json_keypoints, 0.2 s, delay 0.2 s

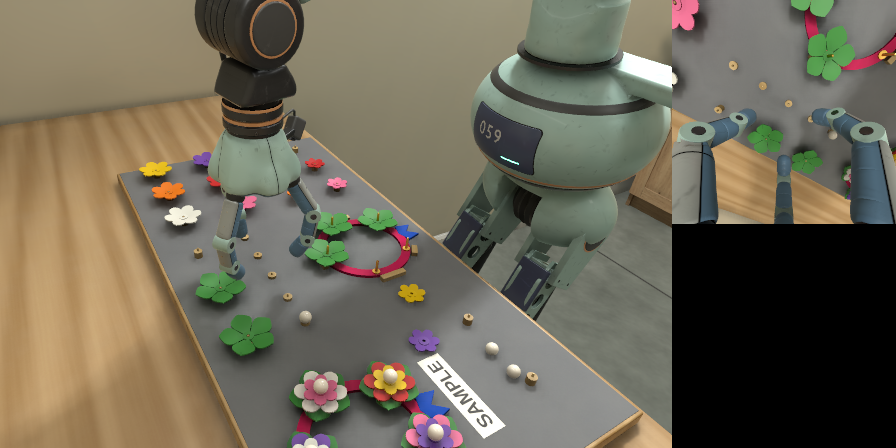R 575 109 76, 0 0 -100, -11 99 0, 71, tips 0 -44 147, 38 22 146, -38 22 146. Base. Camera 752 558 437, -44 -70 -56, -86 50 5
{"arm": {"points": [574.9, 109.7, 196.3, 579.9, 64.1, 76.3, 570.0, 154.8, 76.2], "thumb": [0.0, -43.7, 146.7], "index": [37.9, 21.9, 146.5], "middle": [-37.7, 21.5, 146.3]}, "base": [0.0, 0.0, 0.000]}

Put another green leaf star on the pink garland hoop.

{"arm": {"points": [618.3, 111.8, 186.8, 611.3, 66.1, 67.0, 626.8, 156.3, 66.6], "thumb": [0.0, -43.6, 146.6], "index": [38.4, 22.1, 146.3], "middle": [-37.6, 21.8, 146.2]}, "base": [0.1, 0.0, 0.000]}
